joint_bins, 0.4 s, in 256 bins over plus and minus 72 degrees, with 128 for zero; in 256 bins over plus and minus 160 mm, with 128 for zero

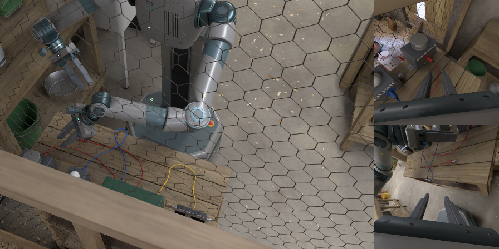R joints 31 48 -14 132 -89 88 54, 473 -179 124, 15 69 -71, 15 -72 -68, 50. L joints 70 14 -69 89 -121 65 33, 724 -121 79, 38 -54 -75, -63 -75 21, 29. Torso joints 670. Base. Camera 1310 636 1388, -54 -23 -81, -44 90 4

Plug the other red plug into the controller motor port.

128 128 128 128 128 128 128 99 129 134 127 125 158 130 70 58 128 128 128 128
